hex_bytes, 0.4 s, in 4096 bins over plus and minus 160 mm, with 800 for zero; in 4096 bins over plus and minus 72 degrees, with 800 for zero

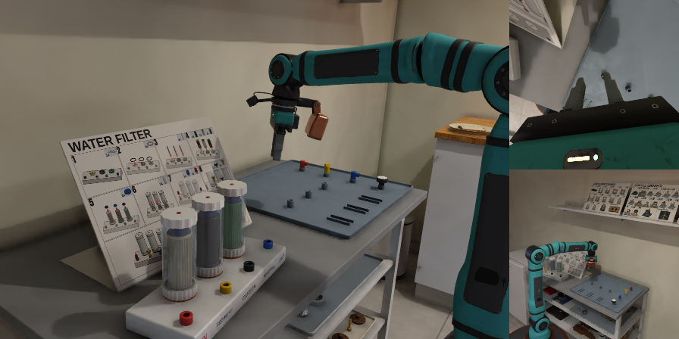R 69 295 1155, -10 99 -2, -7 1 100, 34. Camera 461, 1 28 96, 100 -4 0

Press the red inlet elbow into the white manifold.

61FD7B8E87C48599C2B03
